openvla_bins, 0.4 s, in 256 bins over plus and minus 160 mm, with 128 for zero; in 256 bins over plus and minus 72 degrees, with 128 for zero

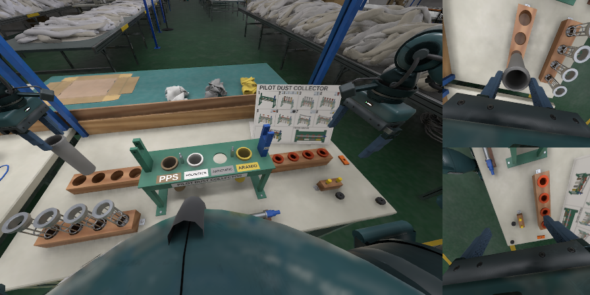R 351 -29 409, 0 67 74, -16 -73 66, 110. L -533 -26 464, 0 66 75, 16 74 -65, 56. Base. Head -10 48. Camera 615, 0 -67 -75

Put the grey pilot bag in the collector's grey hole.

128 128 128 128 128 128 255 196 96 110 128 128 128 112 128 128 128 128 128
